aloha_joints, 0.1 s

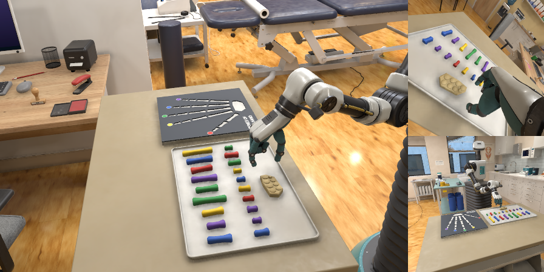R joints 31 -5 89 -13 -81 13, 591 -224 855, 0 1 -100, 97 -24 0, 34, tips 15 13 124, 15 80 125, 6 44 75, -10 40 66, -21 39 60. Torso joints 320. Base. Camera 1114 456 1458, -38 -76 -52, -88 48 -6
[0.540, -0.082, 1.559, -0.226, -1.412, 0.225, 0.35, 0.015, 0.013, 0.124, 0.015, 0.080, 0.125, 0.006, 0.044, 0.075, -0.010, 0.040, 0.066, -0.021, 0.039, 0.060, 0.320, 0.000, 0.000, 0.000]

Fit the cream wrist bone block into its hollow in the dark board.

[0.566, -0.134, 1.515, -0.241, -1.385, 0.244, 0.36, 0.015, 0.013, 0.124, 0.015, 0.081, 0.125, 0.006, 0.043, 0.075, -0.010, 0.040, 0.066, -0.021, 0.039, 0.060, 0.320, 0.000, 0.000, 0.000]
